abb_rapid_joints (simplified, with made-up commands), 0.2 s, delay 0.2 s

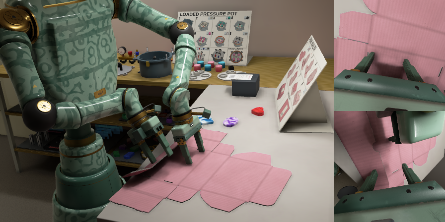R joints 51 26 -86 104 44 -94 20, 445 -74 839, 53 1 -85, 85 3 53, 69. L joints 76 9 -114 73 77 -66 101, 499 46 797, 27 1 -96, 4 -100 0, 80. Torso joints 383. Base. Camera 1154 -1005 1480, -54 75 -38, 83 55 -8
T_ROB_R: MoveAbsJ [50.7,26.0,-86.1,104.3,44.1,-94.3,20.2], v10, fine, tool0;
T_ROB_R: g_MoveTo 68.9;
T_ROB_L: MoveAbsJ [75.6,9.4,-114.2,73.1,77.2,-65.6,101.2], v10, fine, tool0;
T_ROB_L: g_MoveTo 80.2;
Set_torso [382.7];
Set_base [0.0,0.0,0.0];

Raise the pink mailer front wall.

T_ROB_R: MoveAbsJ [53.6,25.3,-84.6,102.2,59.3,-96.9,17.5], v60, fine, tool0;
T_ROB_R: g_MoveTo 43.5;
T_ROB_L: MoveAbsJ [74.1,8.9,-114.3,71.0,77.0,-63.9,99.5], v50, fine, tool0;
T_ROB_L: g_MoveTo 80.0;
Set_torso [381.6];
Set_base [0.0,0.1,0.0];
